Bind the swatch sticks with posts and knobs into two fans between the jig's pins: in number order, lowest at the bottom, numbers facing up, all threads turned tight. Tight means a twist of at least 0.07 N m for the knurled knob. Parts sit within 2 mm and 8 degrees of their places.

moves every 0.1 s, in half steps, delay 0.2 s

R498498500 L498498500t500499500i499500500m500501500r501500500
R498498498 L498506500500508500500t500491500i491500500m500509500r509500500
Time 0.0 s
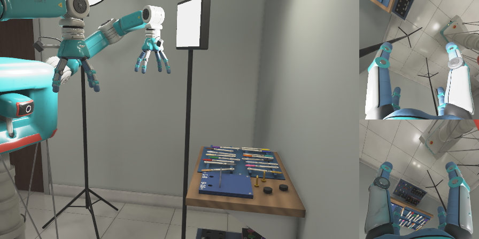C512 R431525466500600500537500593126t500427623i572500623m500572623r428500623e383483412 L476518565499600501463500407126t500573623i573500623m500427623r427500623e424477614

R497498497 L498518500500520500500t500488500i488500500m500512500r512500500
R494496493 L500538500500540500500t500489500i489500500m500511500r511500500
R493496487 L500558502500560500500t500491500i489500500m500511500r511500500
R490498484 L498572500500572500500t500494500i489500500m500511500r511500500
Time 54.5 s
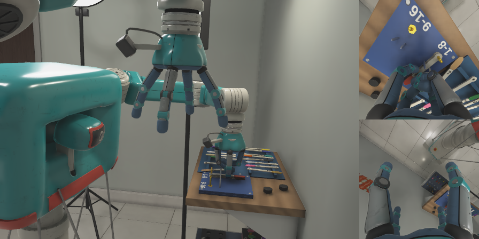C512 R504525371499600500529500596126t500427623i572500623m500572623r428500623e459485315 L540584457500600500401500515000t500488605i510500623m500516579r489500624e522534527

hold
Lt500498500i508500500r494500500
Li509500500r491500500
Lt500497497i509500499
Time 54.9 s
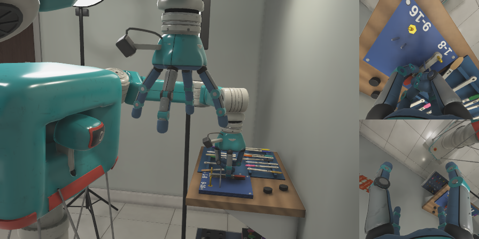C512 R504525371499600500529500596126t500427623i572500623m500572623r428500623e459485315 L540584457500600499401500515000t500488605i510500623m500516579r489500624e522534527

Li505500500r496500500
Li500500501r501500499
Li497500501
Lr503500500
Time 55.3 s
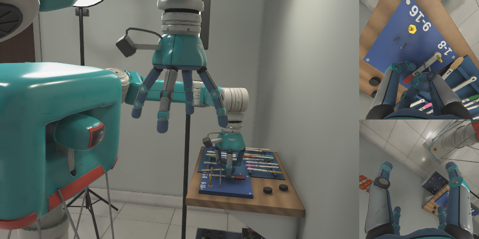C512 R504525371499600500529500596126t500427623i572500623m500572623r428500623e459485315 L540584457500600499401500515000t500488605i518500623m500516579r482500624e522534527

Lr502500500
hold
hold
L498488500t500498499
L498474500500498500500
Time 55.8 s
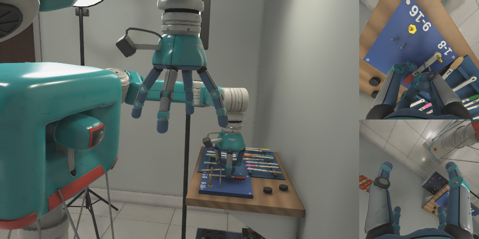C512 R504525371499600500529500596126t500427623i572500623m500572623r428500623e459485315 L540584457500600500401500515000t500488605i515500623m500516578r485500623e522534527

L501458504500494500500t500498499
L504452509500484500500t500498499
L513460522500460500500t500498499e496472511
L520476535500438500500
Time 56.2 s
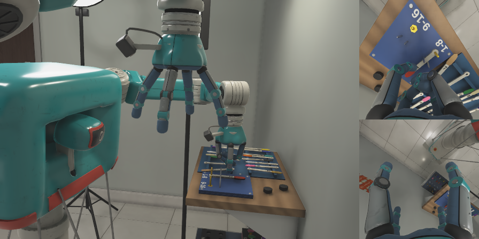C512 R504525371499600500529500596126t500427623i572500623m500572623r428500623e459485315 L541576458500600499400500510000t500488606i515500623m500516578r485500623e522531527

L528488543500420500500t500497497
L531494548498410500500t500497496
L531498550500406500500
L531498550500406500500
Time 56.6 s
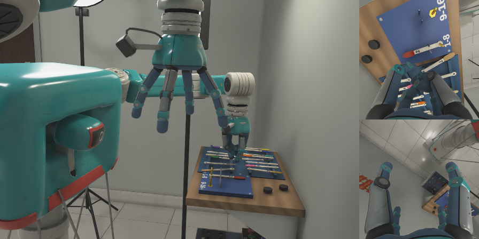C512 R504525371499600500529500596126t500427623i572500623m500572623r428500623e459485315 L547573466500600499411500455000t500488606i515500623m500515579r485500623e520527533

L531498548500408500500
L531498550500406498500
L531498550500406498500
L531496550500406500500
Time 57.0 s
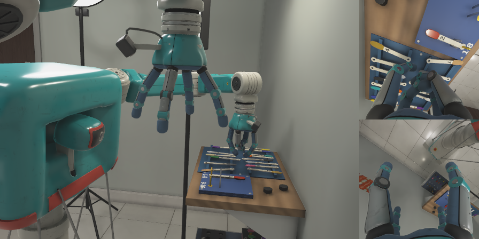C512 R504525371499600500529500596126t500427623i572500623m500572623r428500623e459485315 L554574477500600500461500408000t500488605i515500623m500516579r485500623e516526538

L531496548500406500500
L531496548500408500500t500498499
L531498548500408500500
L530498551500406500500t500498499
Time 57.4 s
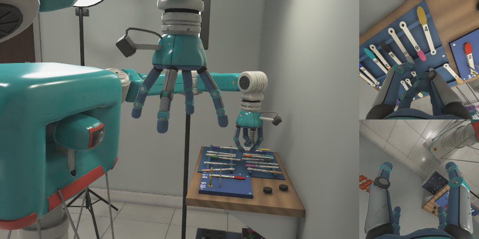C512 R504525371499600500529500596126t500427623i572500623m500572623r428500623e459485315 L561573487500600500529500404000t500488605i515500623m500516578r485500623e514526542

L530496551500406500500t500498499
L529498549500408500500
L528504543500418498500t500497497
L524510534500434498500t500497496
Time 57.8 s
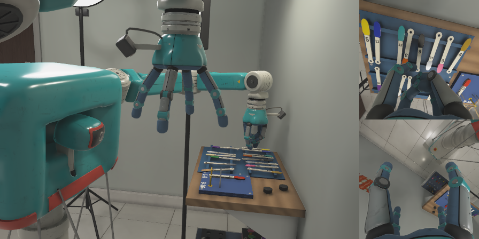C512 R504525371499600500529500596126t500427623i572500623m500572623r428500623e459485315 L568574498500600500584500446000t500489607i515500623m500516579r485500623e513525544

L515516521500458500500
L506516509500482500500
L500510502
hold
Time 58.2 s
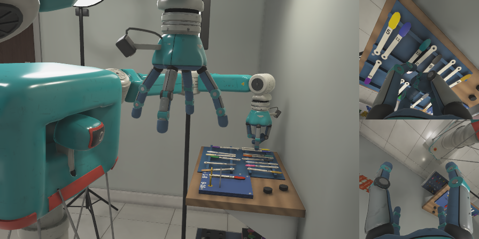C512 R504525371499600500529500596126t500427623i572500623m500572623r428500623e459485315 L572577503500600500597500477000t500488605i515500623m500516579r485500623e512526544

L498498500500500500500
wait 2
Lt500498499
hold
Lt500498499
Lt500498499
L500502498
L501508496500500498500t500497497
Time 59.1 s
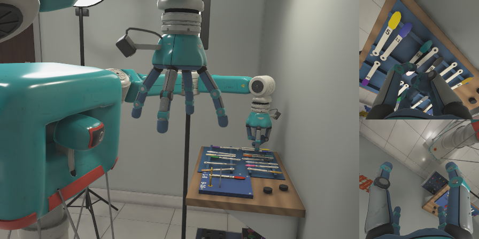C512 R504525371499600500529500596126t500427623i572500623m500572623r428500623e459485315 L572578503500600500597500477000t500489607i515500623m500516579r485500623e512527544

L503516495t500497496
L501520496502500498500
L499520496
L500516498500500498500
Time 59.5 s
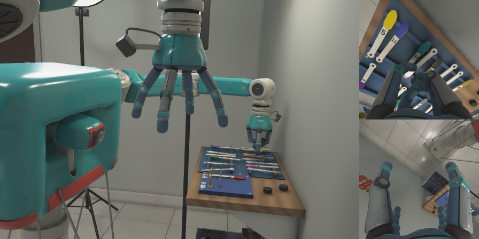C512 R504525371499600500529500596126t500427623i572500623m500572623r428500623e459485315 L573581502501600500597499477000t500488605i515500623m500516579r485500623e513528544

L500508500
L498504500
L498502500
Li502500501
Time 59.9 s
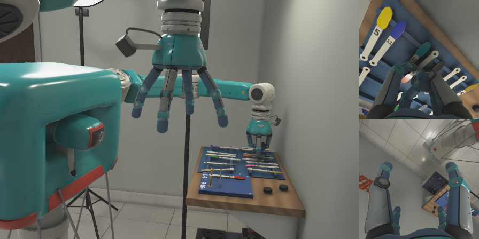C512 R504524371499600500529500596126t500427623i572500623m500572623r428500623e459485315 L573584502502600500597498477000t500488605i514500623m500516578r485500623e513529544

Lt500498499
Li503500502
Li504500502
Lt500498500i502500501
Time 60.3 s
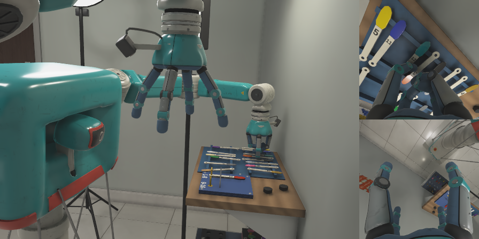C512 R504525371499600500529500596126t500427623i572500623m500572623r428500623e459485315 L573584502502600500597498477000t500488606i515500623m500516578r485500623e513530544

Lt500498499i499500500
Lt500497497i500500499
Li493500499r505500500
Lt500497496
hold
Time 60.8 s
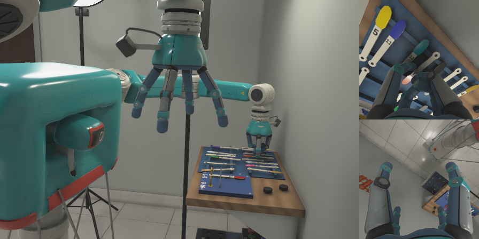C512 R504525371499600500529500596126t500427623i572500623m500572623r428500623e459485315 L573584502502600500597498477000t500488607i516500624m500515579r485500623e513530544

hold
hold
Li498500499r502500499
Li497500498
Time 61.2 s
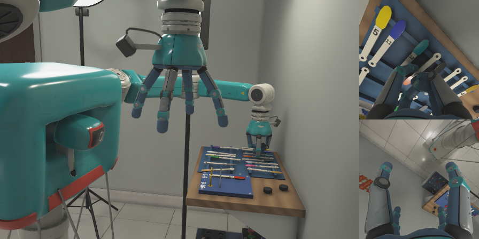C512 R504525371499600500529500596126t500427623i572500623m500572623r428500623e459485315 L573584502502600500597498477000t500488605i511500624m500516578r489500624e513530544

Li496500498r504500498
Lt500498499i496500498
Li496500498r505500498
Lt500498499
Lt500498499i495500498r505500497
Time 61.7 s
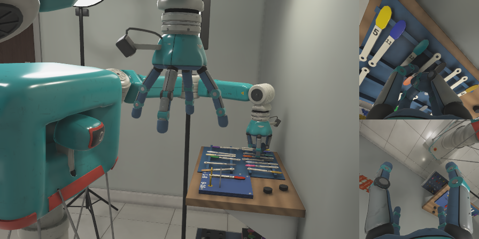C512 R504525371499600500529500596126t500427623i572500623m500572623r428500623e459485315 L573584502502600500597498477000t500488606i510500623m500516578r489500623e513530544

Li497500499r503500498
Lt500497496i502500498r501500498
Li506500499r499500499
Li509500499r498500499
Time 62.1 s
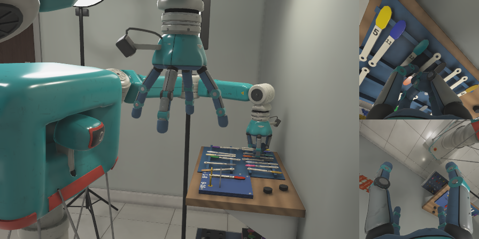C512 R504525371499600500529500596126t500427623i572500623m500572623r428500623e459485315 L573584502502600500597498477000t500489607i510500623m500515579r490500623e513530544

Li509500500r497500501
Li502500501
Li497500501
Li495500501
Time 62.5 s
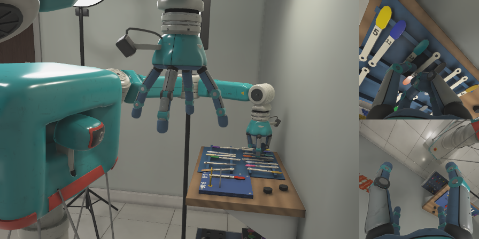C512 R504525371499600500529500596126t500427623i572500623m500572623r428500623e459485315 L573584502502600500597498477000t500488605i518500622m500516579r488500622e513530544

hold
Lt500498498i497500500
Lt500498499
hold
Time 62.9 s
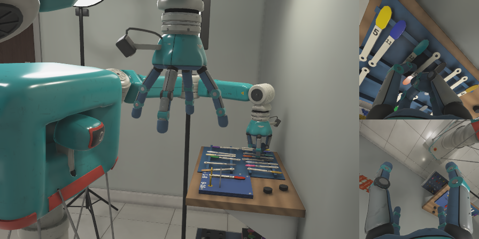C512 R504525371499600500529500596126t500427623i572500623m500572623r428500623e459485315 L573584502502600500597498477000t500488605i514500623m500516578r487500623e513530544

Lt500498499
Lt500498499
hold
Lt500497497
Lt500497496
L498498500
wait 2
Li498500500r501500500
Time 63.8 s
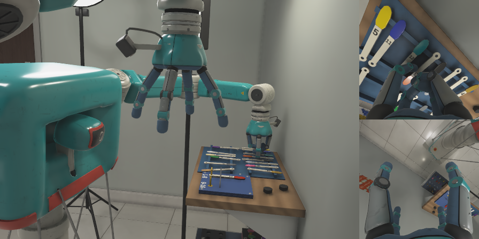C512 R504525371499600500529500596126t500427623i572500623m500572623r428500623e459485315 L573584502502600500597498477000t500488605i513500623m500516578r487500623e513530544

Li497500500r503500500
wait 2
Lt500498499
Li498500500r502500500
Lt500498499i497500499r503500499
Lt500498499i496500499
Li495500499r504500499
Lt500497497i495500498
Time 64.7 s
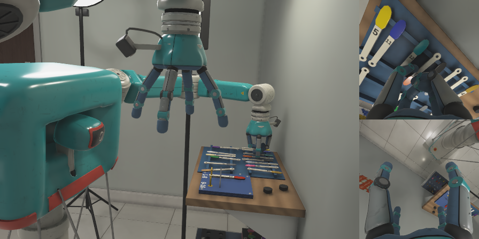C512 R504525371499600500529500596126t500427623i572500623m500572623r428500623e459485315 L573584502502600500597498477000t500488606i511500624m500516578r489500624e513530544

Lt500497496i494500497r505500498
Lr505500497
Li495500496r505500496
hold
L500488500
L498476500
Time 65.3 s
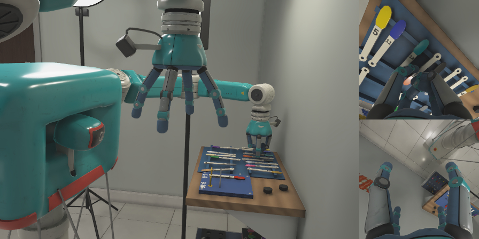C512 R504525371499600500529500596126t500427623i572500623m500572623r428500623e459485315 L573584502502600500597498477000t500488605i509500623m500516579r490500623e513530544

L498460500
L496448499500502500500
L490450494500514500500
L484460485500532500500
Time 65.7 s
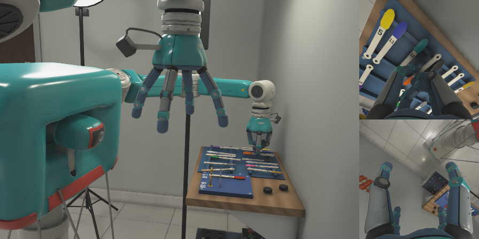C512 R504525371499600500529500596126t500427623i572500623m500572623r428500623e459485315 L573579502502600500597498477000t500488605i509500622m500516578r489500623e513527544

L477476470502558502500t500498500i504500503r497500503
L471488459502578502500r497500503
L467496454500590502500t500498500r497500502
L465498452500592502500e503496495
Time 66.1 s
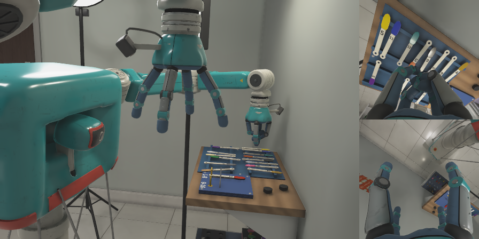C512 R504524371499600500529500596126t500427623i572500623m500572623r428500623e459485315 L569572497502600500585499447000t500488606i507500621m500516578r492500622e513525543

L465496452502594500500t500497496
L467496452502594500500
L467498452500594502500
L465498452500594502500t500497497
